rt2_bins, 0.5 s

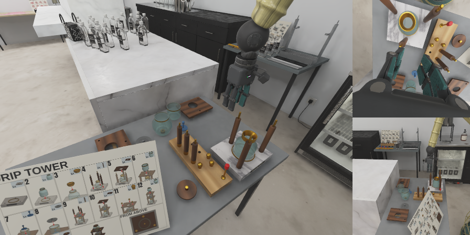R 546 -481 1031, 1 -2 -100, 50 87 -1, 44. Camera 479 78 1382, 39 -67 -64, -87 -50 0

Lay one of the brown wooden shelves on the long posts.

0 199 183 115 129 128 62 29
